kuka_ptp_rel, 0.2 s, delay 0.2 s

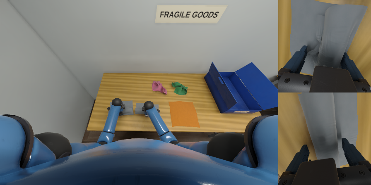R joints -25 -3 94 -5 -83 -60, 421 -76 37, 16 -2 -99, 98 -8 17, 86. L joints -8 -4 95 -2 -82 -76, 444 172 39, 16 2 -99, -98 -10 -16, 86. Torso joints 790. Base. Head 0 58. Camera 98 0 902, 53 0 -85, 0 -100 0

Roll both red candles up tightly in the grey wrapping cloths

R: PTP_REL {A1 -3.52, A2 -3.45, A3 0.64, A4 -7.52, A5 8.72, A6 6.54}
L: PTP_REL {A1 -1.51, A2 -3.88, A3 1.05, A4 -3.62, A5 10.45, A6 3.21}
